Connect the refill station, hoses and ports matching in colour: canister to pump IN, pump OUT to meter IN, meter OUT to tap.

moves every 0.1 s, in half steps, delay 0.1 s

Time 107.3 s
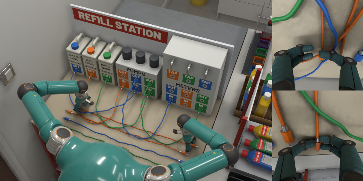C551 R558907483524597497534495594007t500486629i512510630m488513631e584828427 L400905552484597517446506416012t500511623i512483630m488482631e353816507

Lt500504506i500505500m500506499
Lt500503506i500505500m500501499
Li500505500
Lt500503506i500505500
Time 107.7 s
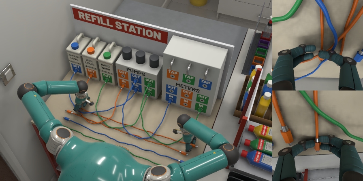C551 R558907483524597497534495594007t500486629i512509629m488512630e584828427 L400905552484597517446505416007t500510623i512488631m488482632e353816507

Lt500503506i500505500
Rt500526478m500475484 Lt500502506i500505500
Li500505500m500501499
L496516501i500505500
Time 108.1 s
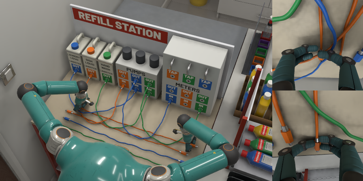C551 R557907483524597497534495594007t500486629i512509629m488512630e584828427 L400905552484597517446506416002t500507623i512495631m488481631e353816507

Lt500502507i500505500
hold
hold
Lt500501503i500506496m500507497
Lt500492497i500515489m500515492
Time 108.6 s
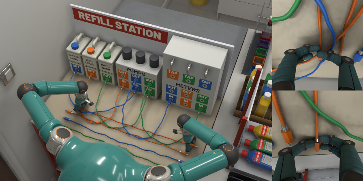C551 R557907483524597497534495594007t500486629i512509629m488512631e584828427 L400905552484597517446506416000t500506624i512497632m488481631e353816507

Lt500484490i500521482m500523487
Lt500483491i500522482m500521488
hold
R502502499 Lt500488494i500516487m500516492
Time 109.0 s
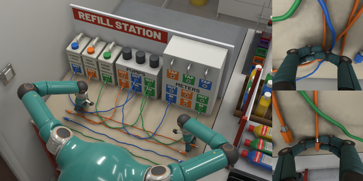C551 R557907483524597497534495594007t500486629i512509629m488512631e584828427 L400906552484597517446506416000t500499620i512505627m488492625e353816507

Lt500488494m500515493
Lt500489495m500514494
Lt500489494i500515486
Lt500489493m500514493
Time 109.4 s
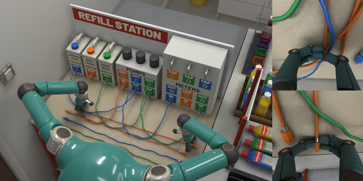C551 R557907483524597497534495594007t500486630i512509630m488512630e584828427 L400905552484597517446506416000t500495621i512506628m488496625e353816507

Lt500489492i500515485m500514492
Lt500489491
Lt500488491
Lt500489492i500514486
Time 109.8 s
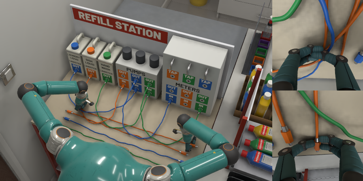C551 R557907483524597497534495594007t500486630i512509630m488512630e584828427 L400905552484597517446506416000t500494621i512505629m488497626e353816507

Lt500491494i500513488m500512494
Lt500493495i500511489m500511495
Lt500495496i500510490m500509495
Lt500495497i500509491m500509496
Lm500509495
Lt500494496i500510490
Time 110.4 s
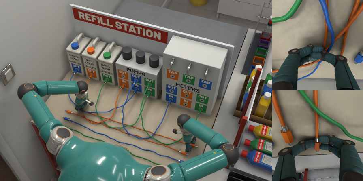C551 R557907483524597497534495594007t500486630i512509630m488512630e584828427 L400905552484597517446506416000t500493622i512505629m488497627e353816507

Lm500510495
Lt500494495m500510494
Lt500493495i500511489m500511494
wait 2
L493510498t500493494
L493506498t500500499i500504493m500505497
L493494498t500516505i500487499m500493501
L493480498t500528508i500479501m500482504
L497462500t500529509i500473505m500480504
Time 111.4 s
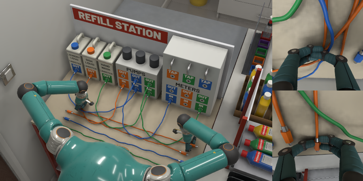C551 R558907483524597497534495594007t500486630i512509630m488512630e584828427 L400905552484597517446505416000t500494621i512505626m488497627e353816507

L500450500t500534510i500475506m500476506
Rt500527477i500478485m500475484 L501454502t500518504m500486503
L500466500t500505501m500496501
L500482500t500498499m500501500
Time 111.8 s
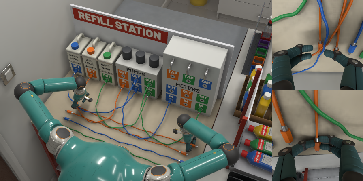C551 R558907483524597497534495594007t500486630i512509630m488512630e584828426 L399895552484597517446506416032t500526630i512479630m488476631e350811504

hold
hold
Lt500499500
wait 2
L501502502
hold
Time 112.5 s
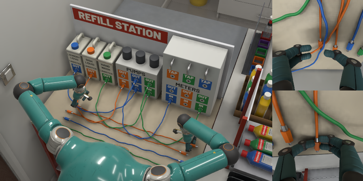C551 R558907483524597497534495594007t500486630i512509630m488512631e584828426 L399893552484597517446505416029t500524629i512477631m488477631e350811504

L500502500
L500502500
hold
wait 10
L520502507500494500500t500499500i500501500m500501500
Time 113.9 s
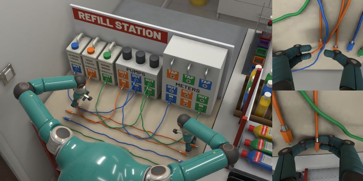C551 R558907483524597497534495594007t500486630i512509630m488512631e584828426 L399893552484597517446505416029t500524629i512477631m488477631e350811504

L538506514500486500500t500496499i500503499m500503499
L540518512500484500500t500498499i500502499m500502499e537510529
L530528510500488500500t500500501i500501500m500501500e530512523
L515536506500494500500t500501501i500499501
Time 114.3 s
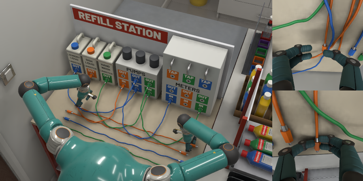C551 R558907483524597497534495594007t500486630i512509630m488512631e584828426 L406896554483597515454505412025t500521629i512479630m488479630e357814510

L503542500
L499530498
L496518498
L489506496
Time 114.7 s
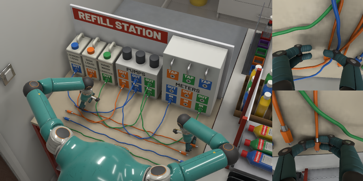C551 R558907483524597497534495594007t500486630i512509630m488512631e584828426 L407903555482597514455505411026t500522630i512479631m488479631e359817511

L482502493t500501500
L478500491
L477502490
L478504491
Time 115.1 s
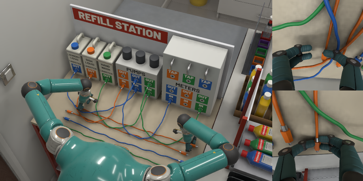C551 R558907483524597497534495594007t500486630i512509630m488512631e584828426 L403903553482597515455505411026t500522630i512479631m488479631e355816509

L480508493
L482510493t500501500
L482512493
L484512492
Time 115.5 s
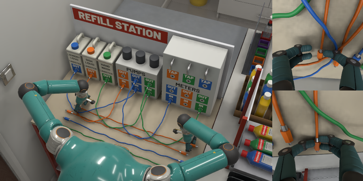C551 R558907483524597497534495594007t500486630i512509630m488512631e584828426 L400905552482597515455505411025t500521629i512479631m488479631e354816507

L485510494t500498501i500504500m500504500
L489508496t500497502i500505500m500505500
L490508497t500498502i500505500m500505500
Lt500499502i500505500m500505500
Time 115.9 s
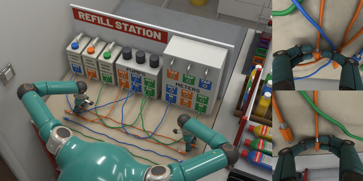C551 R558907483524597497534495594007t500486630i512509630m488512631e584828426 L398906551483597514455505411017t500516628i512482631m488482631e352816507

Lt500499501i500505500m500505500
Lt500498501i500505500m500500499
Lt500498501i500505500m500499500
Lt500503501i500505500
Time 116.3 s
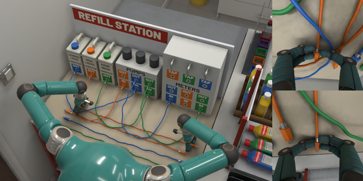C551 R558907483524597497534495594007t500486630i512509630m488512631e584828426 L398906551482597514455505411010t500513629i512487631m488484631e352816507

Lt500498499i500504498m500504499
Lt500487491i500513492m500514493
Lt500478484i500520486m500521488
Lt500476480i500522484m500524485
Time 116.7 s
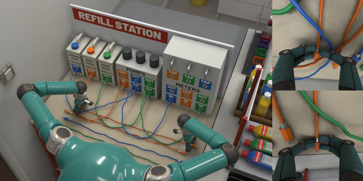C551 R558907483524597497534495594007t500486630i512509630m488512631e584828426 L398906551482597514455505411009t500513628i512489631m488484630e352816506

Lt500476480
Lt500476480i500522484
hold
Li500523483m500524487
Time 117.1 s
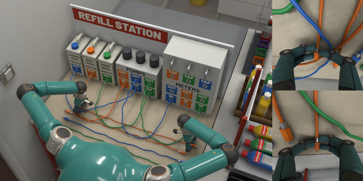C551 R558907483524597497534495594007t500486630i512509630m488512631e584828426 L398906551482597515455506411008t500512629i512490631m488484629e352816506

hold
Lt500475479
hold
hold
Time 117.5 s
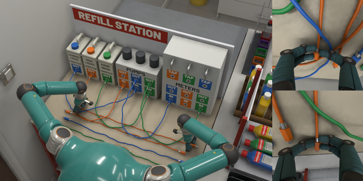C551 R558907483524597497534495594007t500486630i512509630m488512631e584828426 L398906551482597515455506411007t500512629i512490631m488485628e352816506

hold
Lt500474477i500523483m500524488
hold
hold
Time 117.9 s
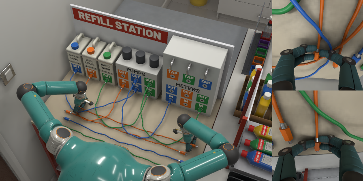C551 R558907483524597497534495594007t500486630i512509630m488512631e584828426 L398906551482597515455506411007t500512630i512491631m488485628e352816506

hold
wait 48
R499496498 L499506498
R499486496 L504500495
R498462494503498498500 L511490491
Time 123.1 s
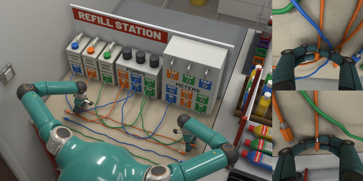C551 R558907483524597496534495594007t500486630i512509630m488512631e584828426 L398906551482597515455505411006t500512630i512491632m488486627e352816506

R496438491505496496500 L517476489t500473475i500523482m500523489
R492412483506492495500 L522456486
R489394479508488497500 L521438484
R483386475505482496500 L515418481500504500500t500471473i500523481m500523489
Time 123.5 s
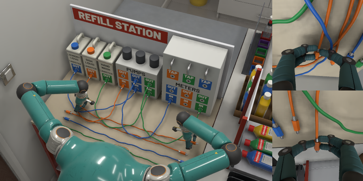C551 R556891480527596502529490595007t500486630i512509630m488512631e586818421 L402899548482597515455505411006t500513631i512492632m488488627e352813506

R481390475502476496500 L507406480500508500500
R481406492498470497500t500528476i500477482m500474483e497450490 L504402479500514500500
R482422516495464496500e492458509 L507408480497522500500
R484432545490460497500 L520422493496530501500t500472474i500523482
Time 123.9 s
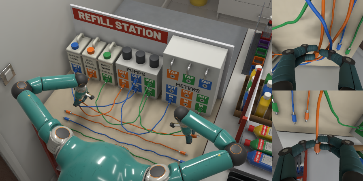C551 R553869477528596508510488599005t500487630i512507631m488512631e586808418 L404879544484597517448506415005t500512632i512492632m488487628e348805501

R485436567486458495500t500526478i500482487m500475485 L533440510497536502500t500474477i500521484m500521490
R484440578485456497500t500523481i500485489m500477487 L552460528497542502500t500473475i500520484m500521492e533494527
R484446581486454498500t500522483i500486490m500478488 L566472543498546501500t500475476i500524482m500511498e548498539
R486470574488452497500 L575480548498546501500t500475475i500526481m500509499e554500541
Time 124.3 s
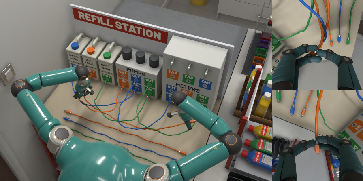C551 R549855492527596508478498597004t500487631i512505630m488512631e579803431 L412867547488597519426504433000t500506630i512492632m488504621e354803505

R487502565489452496500 L574488547496548501500t500475476m500507499
R485528559492452496500t500523482 L572488541497548500500t500477479i500524483m500505500
R480556553489450499500 L567498532498548501500t500480482i500522486m500503501
R479570549487450500500 L563506523498548501500
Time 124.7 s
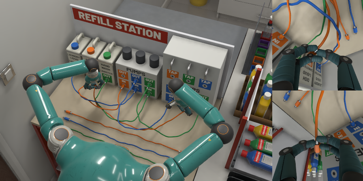C551 R546857506526596509445507583004t500487631i512505630m488511632e574807442 L428864556494598520407502463000t500506631i512492633m488505622e366805513

R481570547489452499500t500524481i500484489m500477487 L558512513498548501500i500523485
R481562545492452499500m500477486 L556516507498548501500
R484554542493454500500t500526478i500482487m500475484 L555516506498548501500
R495558539497462502500t500528475i500480485m500473482 L553518507497548500500
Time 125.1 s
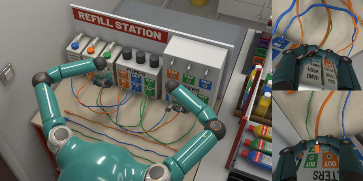C551 R541871516522597510419513557004t500487632i512505630m488511632e569815449 L441866559500598520400500499000t500506631i512492633m488505622e374808518

R506566538500472503500t500526478i500482487m500475484 L550520510497544500500
R518574537500480503500t500524480i500484488m500477486e493534510 L546522520500538500500
R525576536502486503500e492534509 L540526530500532500500e541514514
R526570533501490502500t500527477i500482486m500475484 L531528537498524501500
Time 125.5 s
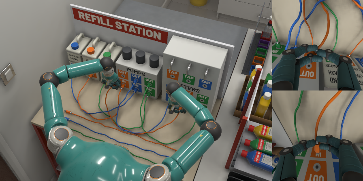C551 R543886524518598512409512540004t500487632i512504631m488511632e567823452 L452871563506598518404500529000t500506631i512492633m488505622e382812521

R523554530503492500500t500528474i500480484m500473481 L524522537500516500500t500478480i500524484m500505500
R515542519500494500500 L513522527500510500500
R510522513t500526478i500483487m500476484 L507512520500506500500t500479481i500523485m500504500
R502508506m500476485
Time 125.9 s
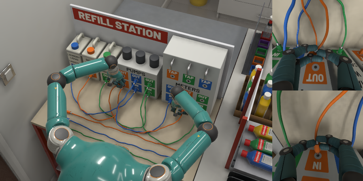C551 R547897530516598513407511536004t500487632i512504630m488511632e564828454 L456876570508598517408500540000t500506632i512492633m488505623e388815522

R501504502t500528475i500481485m500474482
Rt500529472i500479483m500472480 L500500500
hold
hold
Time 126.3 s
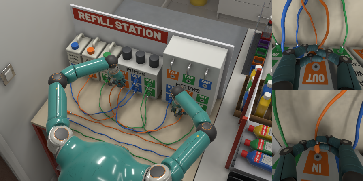C551 R548898530517598513407511536003t500487632i512504630m488511632e564828454 L456876570508598517408501540000t500506632i512492633m488505623e388815522

Rt500528475i500480485m500473482
Rt500526478i500483487m500475484
Rt500524481i500485489m500478487
R502498506497502502500
R504496512492504503500
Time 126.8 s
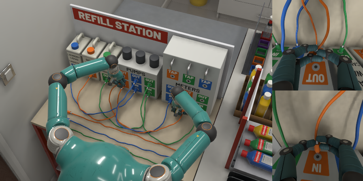C551 R548898531516598512407511536003t500487632i512504631m488511632e564828454 L457876570508598517408500540000t500506632i512492633m488505623e388815522

R506496518492506503500
R507498520494504502500
R507500520t500525479i500483487m500476485
R509500518t500524480i500484488m500477486
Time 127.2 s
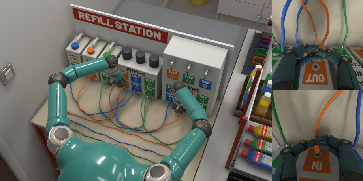C551 R549897535514599508408511538003t500487632i512504631m488511632e558829459 L456876570508598517408500540000t500506632i512492633m488505623e388815522

R508500517
R509498516t500525479m500477485
R507500512t500527476i500481485m500475483
Rt500529474i500480484m500473481
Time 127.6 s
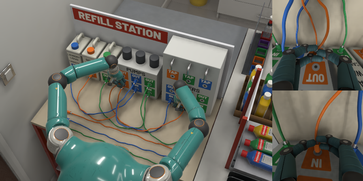C551 R550897536514599507408511538004t500487632i512504631m488511632e556829460 L456876570508598517408501540000t500506632i512492633m488505623e388815522

Rt500530472i500479482m500472480
Ri500479483
hold
R507500512
R509500516
R510498520
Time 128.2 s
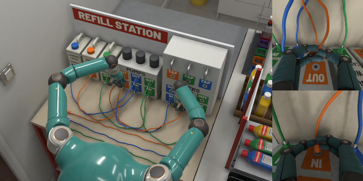C551 R550897536514599507408511538003t500487632i512504631m488511632e556829460 L456876570508598517408501540000t500506632i512492633m488505623e388815522

R510498520
R511498521
hold
R513498523
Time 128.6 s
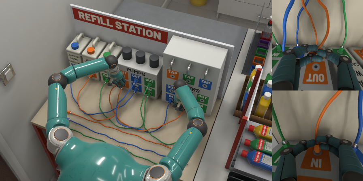C551 R550897537514599507408511538003t500487632i512504631m488511632e555829461 L456876570508598517408500540000t500506632i512492633m488505623e388815522

hold
R514496525
hold
hold
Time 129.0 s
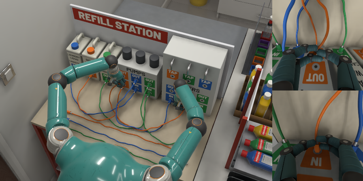C551 R550897538514599506408511538003t500487632i512504631m488511632e554829462 L456876570508598517408501540000t500506632i512492633m488505623e388815522

hold
R501502502502500499500
R502500499
R500500497500500500500
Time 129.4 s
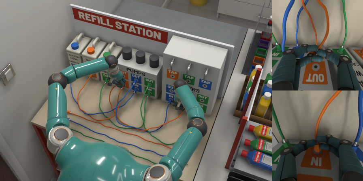C551 R550897538515599507409511539003t500487632i512504631m488511632e555829461 L457876571508598517408501540000t500506632i512492633m488505623e388815522

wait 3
R502500499t500529473m500473482
Rt500522481i500487489m500480486
R503500500t500506493i500504497m500497495
Rt500491497i500517500m500509498
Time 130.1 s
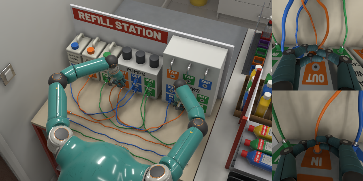C551 R550897538515599507408511539003t500487632i512505631m488512632e555829461 L456876570508598517408501540000t500506632i512492633m488505623e388815522

Rt500488498i500518500m500511498
R500498500t500487499i500517500m500511499
Rt500494500i500507500m500506500
Rt500499500m500502500
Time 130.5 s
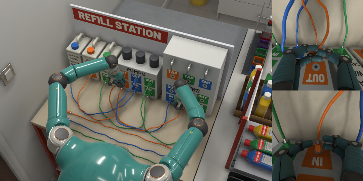C551 R551897537515599507408511539029t500476629i512523630m488522630e556829461 L457876570508598517408501540000t500506632i512492633m488505623e388815522

Ri500499501
L500500497
R499498498 L497500492
R498494497 L492500483
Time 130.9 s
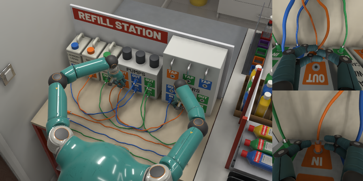C551 R551897537515599507408511539030t500476629i512523631m488523630e556829461 L457876570508598517408500540000t500506632i512492633m488505623e388815522

R498490497 L489498476
R496488495503500500500 L484498469500498500500
R495484494 L479500466500496500500
R494482489502500499500 L475500471500486500500
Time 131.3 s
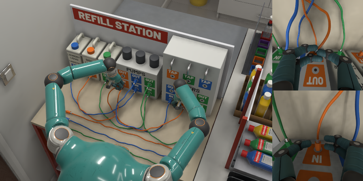C551 R550895537515599508408510539029t500476629i512523631m488523630e557828460 L454876564508598517408500539000t500506632i512492633m488505623e384814521

R491478484 L470500480500476500500
R489480483499500498500 L466500491500466500500
R487480483496500498500 L462500499500456500500
R486478478493500498500 L462500504502450499500
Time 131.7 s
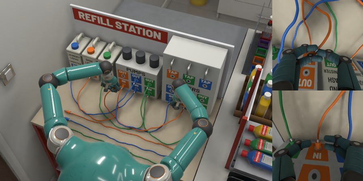C551 R548890533516598508409512539029t500476629i512523631m488523630e560825458 L446876561503598519401500515000t500506632i512492633m488505623e376813519

R483472475 L462500506503450500500e485492494
R484460472497500500500 L461500505503450500500e485490494
R489450469499502498500 L461500505502450499500e484492492
R493442465 L461502505502450499500
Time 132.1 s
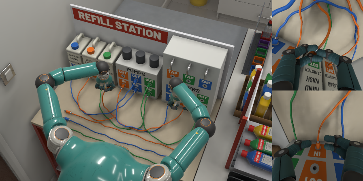C551 R544882527518598505409514539029t500476629i512523631m488523630e563820455 L437876562496598521403501477000t500506632i512492633m488505623e373812518

R496436465500502497500 L459500506503450500500
R502446460500504497500 L458502504503450500500
R510450460502504499500 L458500504502450499500
R516456458503504500500e530470464 L460500503502448499500t500477479i500524483m500505499
